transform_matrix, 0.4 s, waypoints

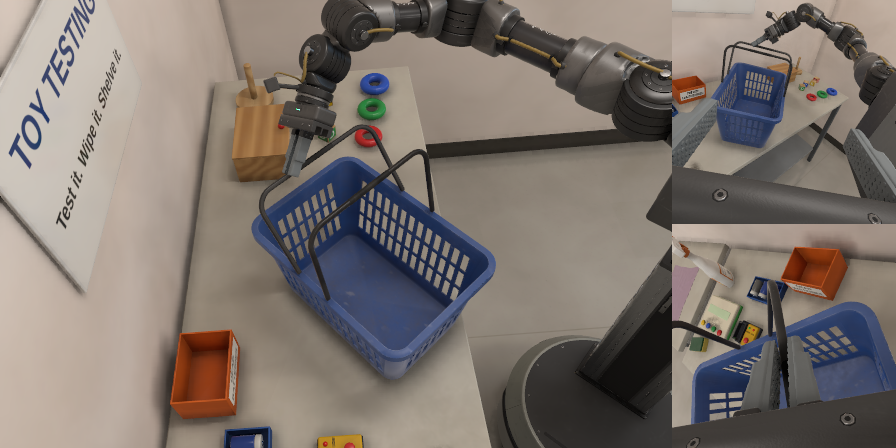R 474 -710 1254, 75 22 -63, -8 -91 -41, 9. L 392 92 1482, -7 -97 -23, -100 7 1, 110. Camera 904 -150 1982, -42 -45 -79, -67 74 -6
right matrix: 0.660 -0.079 0.747 0.474 -0.355 -0.909 0.218 -0.710 0.662 -0.409 -0.628 1.254; gripper: 0.009
left matrix: -0.007 -0.997 -0.071 0.392 -0.234 0.071 -0.970 0.092 0.972 0.010 -0.234 1.482; gripper: 0.110

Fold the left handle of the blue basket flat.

right matrix: 0.657 -0.087 0.749 0.470 -0.361 -0.908 0.211 -0.758 0.662 -0.409 -0.628 1.193; gripper: 0.008
left matrix: -0.007 -0.997 -0.072 0.393 -0.234 0.071 -0.970 0.092 0.972 0.010 -0.234 1.482
